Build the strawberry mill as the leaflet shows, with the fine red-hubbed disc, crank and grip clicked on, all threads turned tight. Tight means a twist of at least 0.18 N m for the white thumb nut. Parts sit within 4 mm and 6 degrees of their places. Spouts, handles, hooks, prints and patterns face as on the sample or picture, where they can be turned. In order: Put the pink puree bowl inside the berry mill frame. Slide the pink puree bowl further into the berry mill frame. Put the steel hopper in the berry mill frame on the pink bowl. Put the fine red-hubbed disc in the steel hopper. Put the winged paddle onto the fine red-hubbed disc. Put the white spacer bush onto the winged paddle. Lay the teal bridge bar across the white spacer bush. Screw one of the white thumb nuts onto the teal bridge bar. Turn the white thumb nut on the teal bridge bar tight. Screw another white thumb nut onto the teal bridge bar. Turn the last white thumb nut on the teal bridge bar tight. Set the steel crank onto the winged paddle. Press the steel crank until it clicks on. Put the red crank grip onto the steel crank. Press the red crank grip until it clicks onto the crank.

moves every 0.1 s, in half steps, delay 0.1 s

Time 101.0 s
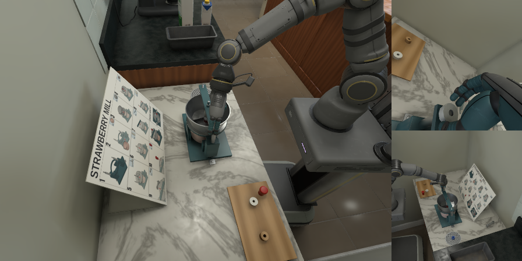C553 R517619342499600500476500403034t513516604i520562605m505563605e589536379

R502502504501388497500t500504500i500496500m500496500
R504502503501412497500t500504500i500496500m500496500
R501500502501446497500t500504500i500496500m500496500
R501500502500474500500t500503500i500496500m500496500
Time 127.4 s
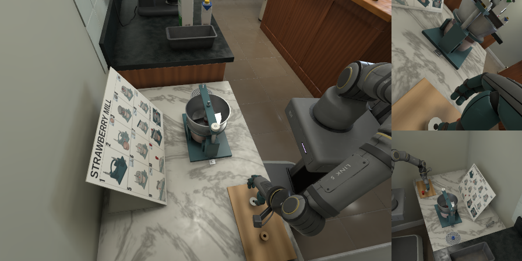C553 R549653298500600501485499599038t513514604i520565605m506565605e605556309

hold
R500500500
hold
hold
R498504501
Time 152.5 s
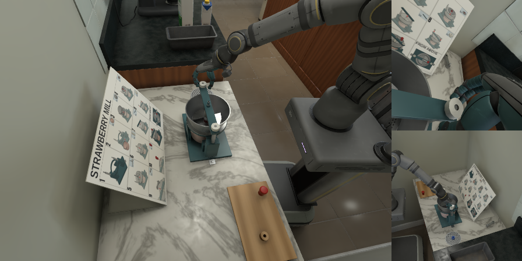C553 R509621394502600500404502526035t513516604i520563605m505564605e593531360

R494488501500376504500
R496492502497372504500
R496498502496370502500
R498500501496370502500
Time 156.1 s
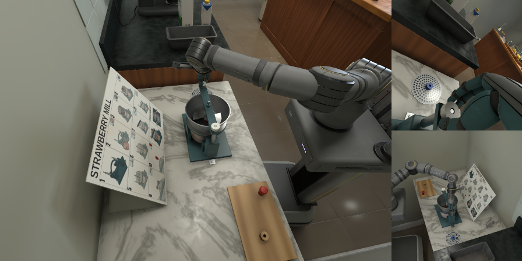C553 R509620395500600500535500594023t514520604i521555606m506556606e571570330

R500500500500444500500t500495500i500508499m500506499
R500498500499410498500t499497501i500508500
R500500500500388500500i499506500e561424470
R501500502500376500500t499500500i499501500
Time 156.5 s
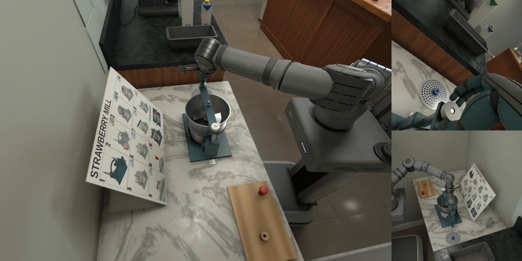C553 R509620395500600499494501600034t514516605i520563605m506562605e577562326

R501500502500374500500m499500501
R501502502500372500500i500499500
R501504502500374500500
R500500500501380502500
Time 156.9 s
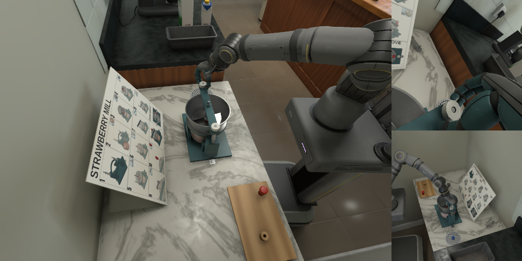C553 R509621395502600498436502576034t513516604i520563605m505562606e585547332

R497492499502388504500e551424669
R496486500503388505500e538458649
R496486500500384504500e519486618
R495488498500378504500m501500499
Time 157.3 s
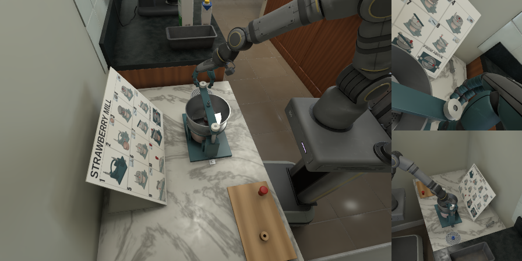C553 R509621395502600500402502521034t513516604i520563605m505563606e592531359

R496492500497372504500
R497496499497370504500
R500500500496368502500
R502502499498370501500
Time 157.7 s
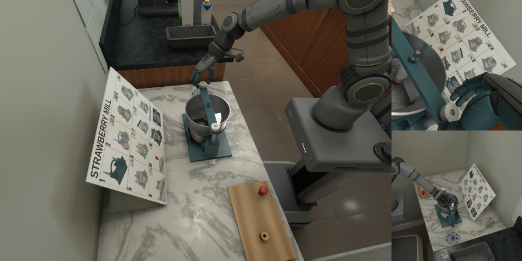C553 R508619394500600501418500443034t513516604i520563605m505563605e588536376

R503502501497370499500
R503502501499382498500t500504500i500495500m500496500
R503502501499398498500
R503502501499428498500i500495500m500496500
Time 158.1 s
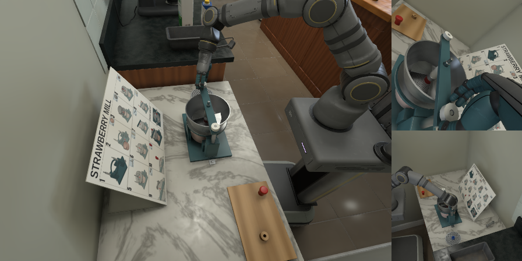C553 R509620394500600500473500404029t513518604i520559605m505560605e577549384

R503500501500458500500t499501500i500495500m500496500
R500500500t499498500i500495500m500496500
R500500500500494500500i500495500m500496500
Ri500495500m500496500
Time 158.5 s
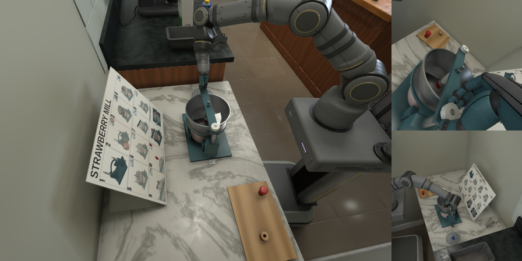C553 R509620394500600500492500400025t513517604i520554605m505555605e575553385

R500500500i501500500m500496500
Rt500501500i500499500m500501500
Rt500508499i499496499m500498499
R501500502500506500500t501514497i499493498m500495498
R500500500500526500500t501511498i499494498m500496498
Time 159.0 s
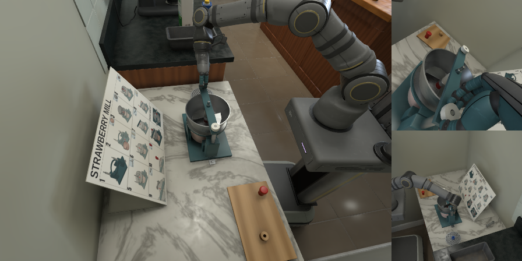C553 R509620394500600500492500400022t513519604i520552606m506554605e574553385

R498500501500554500500t501512497i499493497m499495498
R498498501500586500500t501514497i498492498m499494498e543436470
R498498501500608500500t501515496i498492497
R498498501500622500500t501516496i498491497m500492497
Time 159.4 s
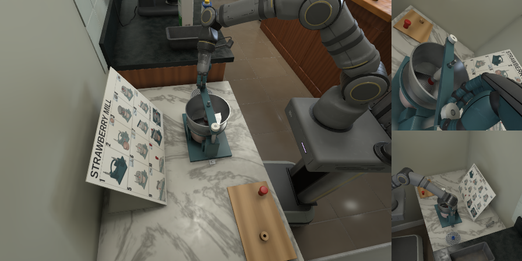C553 R509620394501600500452500412020t513520604i520552605m505553604e580544381

R499498503500628500500t502518495i499490497m500492497
R499498503500630500500t502520495i499489497m500491497
R502498504500630500500t503522493i498488496m499490496
R502500504502626499500t504523492m499489495
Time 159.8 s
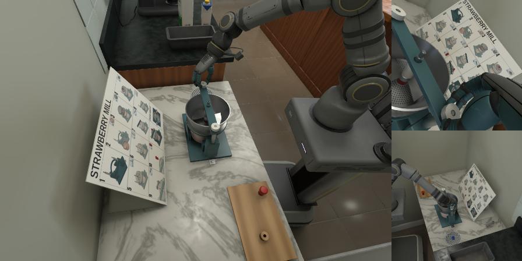C553 R508620394501600499405501468019t511521604i521551605m505554605e591533373

R502502504502622499500m499488495
R504502503502616499500t504522493i497487495
R504502503503610501500e482518370
R504502504503608501500
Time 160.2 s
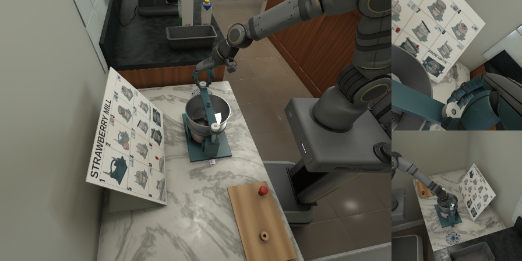C553 R508620394501600498406502535018t512522604i520552606m505554605e593531358

R504500504504614498500
R504498503504622498500
R503496501505628497500e439654350
R503496501506630499500
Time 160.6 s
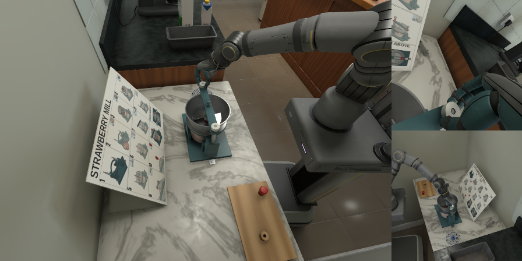C553 R508620395500600497449502586018t514522604i520553606m505554605e584548331

R504498500505632497500
R504498500504624498500t500512497i499492497m500493497
R506498499503608496500t500501500i500499500m500499500
R505498497503580496500t500499500i500501500m500501500
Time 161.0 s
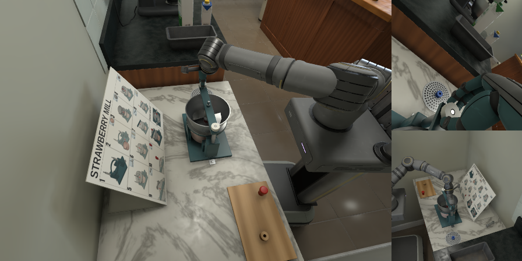C553 R508620395499600499511501599019t514521604i520553606m505554605e576564326

R505500497501546497500t500499500i500502500m500501500
R504500498500508500500t500499499i499502499m500502499
R502500499500470500500t500498500i499502500m500502500
R500498500500436500500t500494500i499509500m500507500e535470462
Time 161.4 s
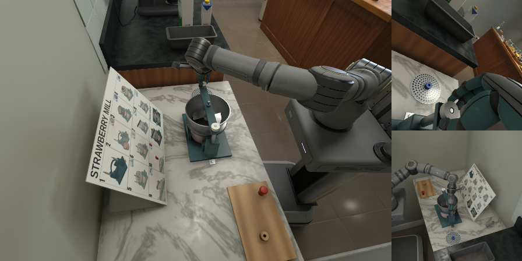C553 R509620395500600500534500594024t514519604i521556606m505556605e571570331

R498498501500406500500t499495500i499509499m500506500
R499498503500386500500t499498500i500506499
R501500502500376500500i500501499
R503502501500372500500i500499500m501500500
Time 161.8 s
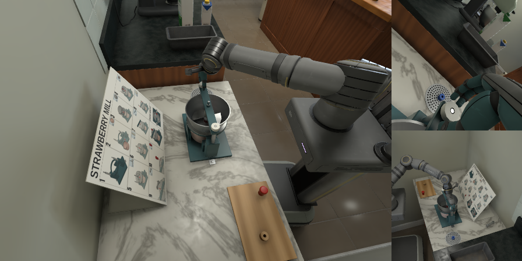C553 R509620395500600499473501596035t513515604i520564605m505562605e581557326

R503504501500372500500m501500500
R501504502500374500500
R498498501501382502500i500499500
R496490500502388504500e548434664
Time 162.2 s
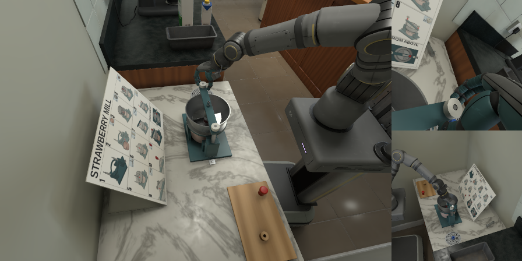C553 R510622395503600498421503561035t513516604i520563605m506562605e588539340

R496484500501390506500e535466637
R495486498500386504500
R495490498500380504500
R496494500499374503500
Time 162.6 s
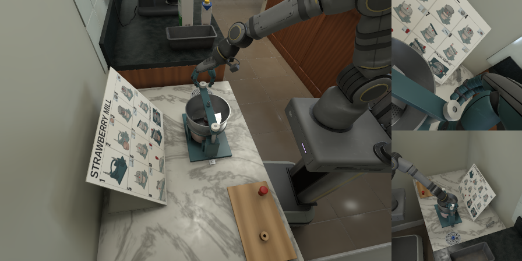C553 R509620394502600500400502502034t513516604i520563605m506563605e593531365

R497498499497372504500
R500500500496370502500
R500502500497370499500
R503502501497370499500m500499500
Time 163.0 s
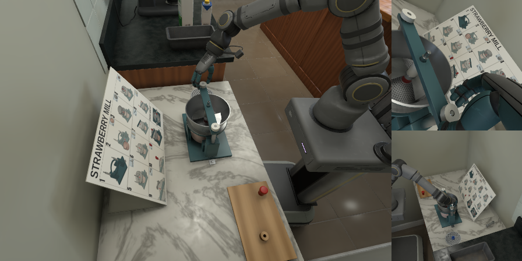C553 R509619394500600501424500434034t513516604i520563605m506563605e587536376

R503502501499382498500t500504500i500496500m500495500
R504502503497400499500
R503500501500432500500t500504500i500496500m500495500
R503500501500462500500t499499500i500496500m500495500
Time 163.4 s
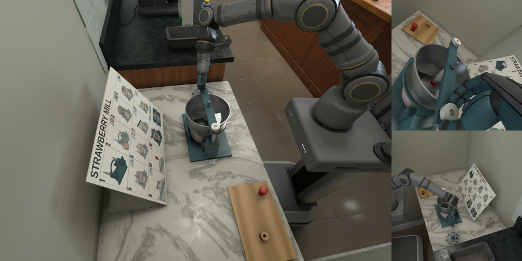C553 R509620394500600500480500402028t513518604i520559605m506558605e577549384

R502500499500484500500i500496500m500495500
Ri500496500m500495500
R500500500500514500500i500496500m500501500
R498500501500540500500i500496500
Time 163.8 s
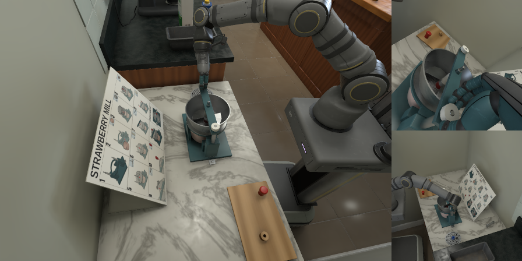C553 R509620394500600500490500400025t513517604i520554605m506554606e575553385

R498500501500574500500i500496500
R498498501500602500500t500503500i500499500m500498500e551428463
R501498502500618500500t501510499i499497499m499494499
R501498502500626500500t501515497i499495498m499492497
